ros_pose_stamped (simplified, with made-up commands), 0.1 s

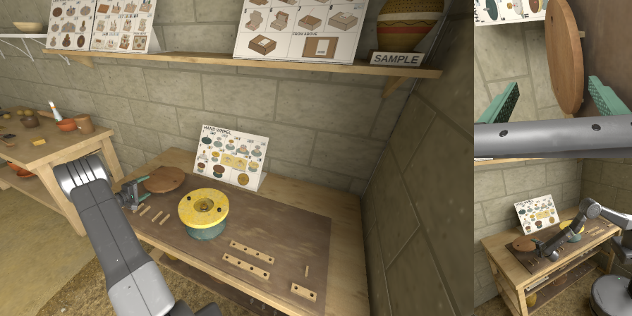R 798 -46 74, 54 -81 -22, -12 18 -98, 90. Base. Camera -99 -38 731, 72 -44 -53, -52 -85 0
pose: {position: {x: 0.7984, y: -0.0456, z: 0.0735}, orientation: {x: -0.227, y: 0.746, z: -0.599, w: 0.181}}
gripper: {position: 0.0896}
base: {forward: 0.0000, left: 0.0000, turn_left: 0.000}

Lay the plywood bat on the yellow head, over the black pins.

pose: {position: {x: 0.8076, y: -0.0582, z: 0.0712}, orientation: {x: -0.228, y: 0.746, z: -0.598, w: 0.182}}
base: {forward: 0.0001, left: 0.0000, turn_left: 0.000}
